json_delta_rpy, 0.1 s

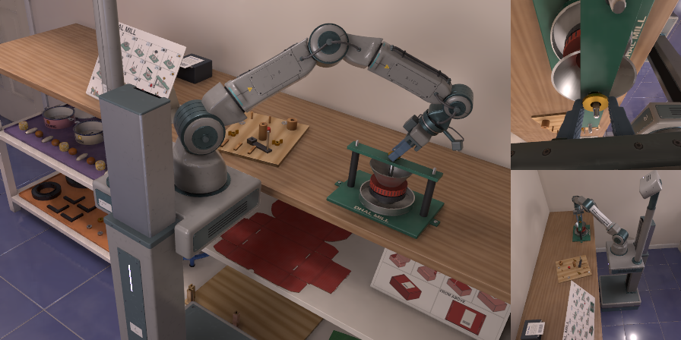R 425 -393 171, -10 55 -83, -98 -17 1, 32. Base. Camera -876 -844 929, 69 49 -53, 60 -80 4

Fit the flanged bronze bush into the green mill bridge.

{"arm": {"position": {"x": 0.4, "y": -2.3, "z": -0.4}, "grip": 0.00}}
